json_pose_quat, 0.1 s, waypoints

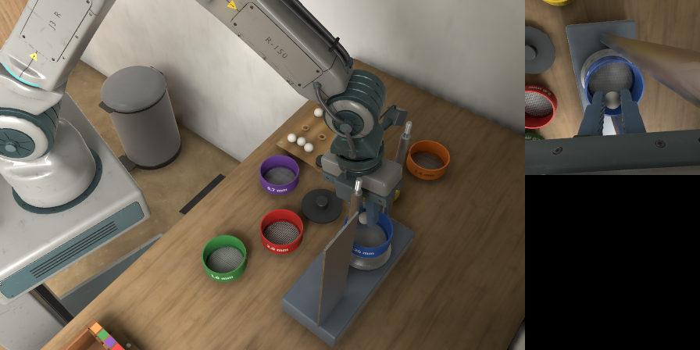R 422 -430 147, 4 -19 -98, 22 -96 19, 18. Base. Camera 58 -698 822, 33 51 -79, 80 -60 -5
{"arm": {"position": [0.422, -0.430, 0.147], "rotation": [0.097, 0.989, 0.111, 0.011], "gripper": 0.018}, "base": [0.000, 0.000, 0.000]}

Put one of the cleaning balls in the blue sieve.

{"arm": {"position": [0.424, -0.433, 0.124], "rotation": [0.096, 0.989, 0.112, 0.007], "gripper": 0.015}}
